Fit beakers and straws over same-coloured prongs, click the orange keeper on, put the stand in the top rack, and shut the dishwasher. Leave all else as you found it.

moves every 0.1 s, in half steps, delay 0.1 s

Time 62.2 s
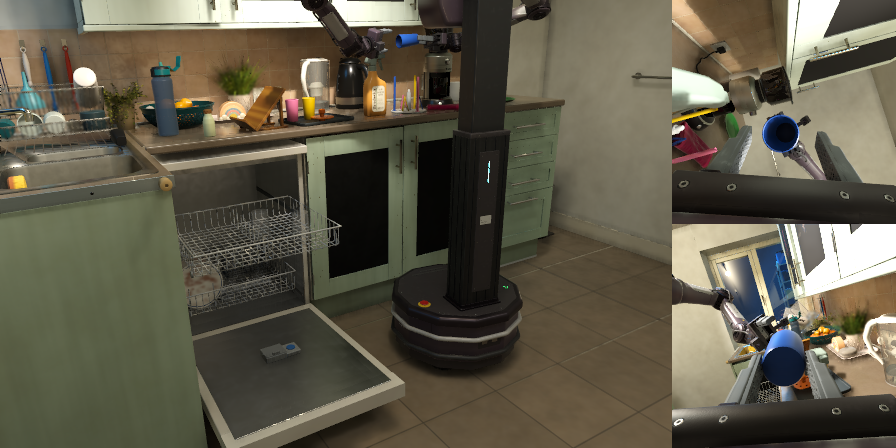C519 R584498845408497461461517590046e706466822 L550499827564496577525407474070e481455716

R503516510516500468500 L447540450486500534500
R504516512516500468500 L444540460484500535500
R505516514516500468500e490456520 L441540469484502535500
R507516512516500468500 L436538479484502535500
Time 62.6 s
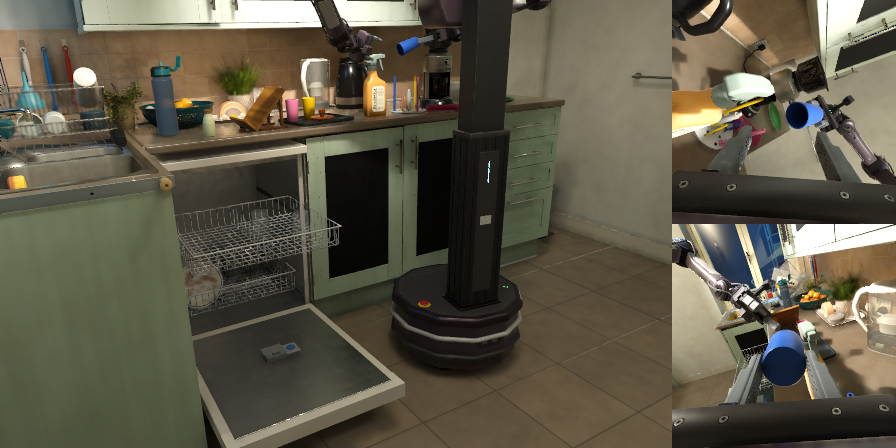C519 R584502848411524462465516592046e705457825 L537508817562522576549414485070e484446704

R506514511514500469500 L431538485484500532500
R506514511514500469500 L427538490484500532500
R507514512516500468500 L425536494484500535500
R510514513516500468500 L425534497484500535500
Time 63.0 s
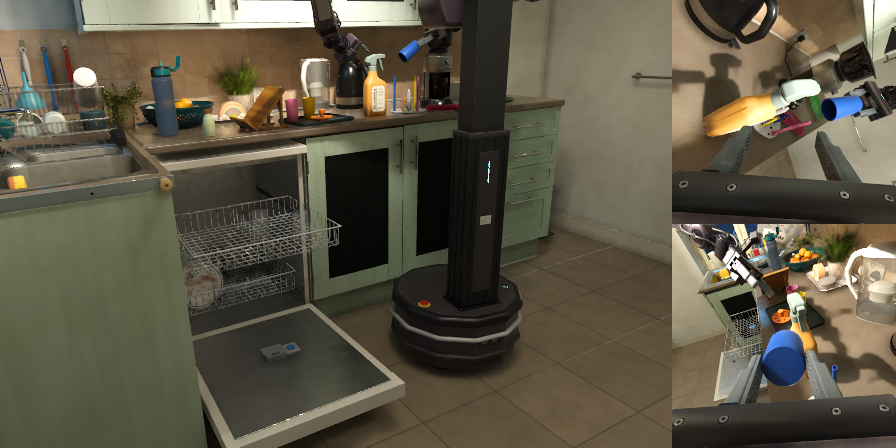C519 R585505851420549466469513594046e703450828 L520517815553546571570428494070e485443700

R509512511516500468500 L424534500484500535500
R510512513516500468500 L426532501484500535500
R510514513516500468500 L424530505484500535500
R510512513516500468500 L423530508484500535500
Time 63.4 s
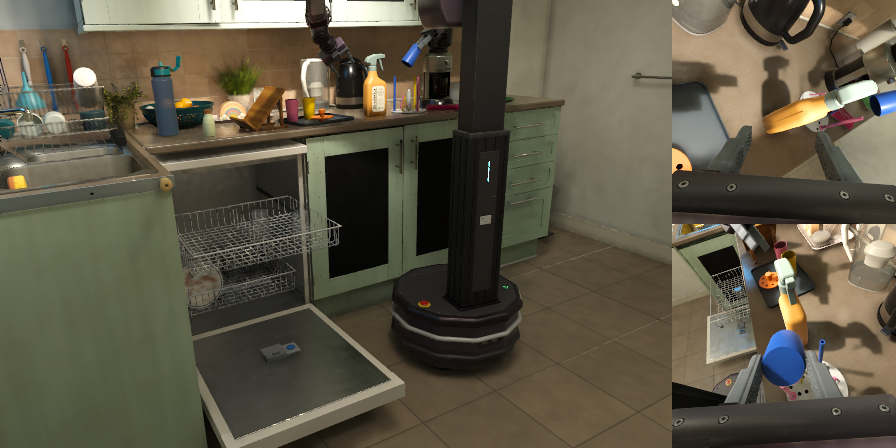C519 R587508854435571473472509595046e697443832 L503525816538566564586449502070e484444703

R511512514513500467500e453464521 L424530510484500532500
R511512514514500469500e452464519 L423528511484498532500
R513510513516500468500 L423526511484498535500
R513510513516500468500 L423526511484500535500
